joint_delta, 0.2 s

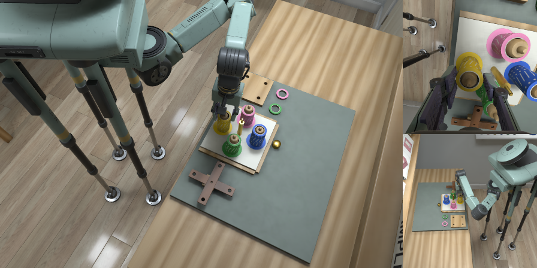R joints -41 105 61 133 58 99 5, 478 -153 980, 0 0 -100, 97 -25 0, 45. Torso joints 619. Base. Camera 419 -686 1819, -2 48 -88, 100 3 0

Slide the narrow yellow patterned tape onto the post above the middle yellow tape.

R500500500500500500500513 B500500500
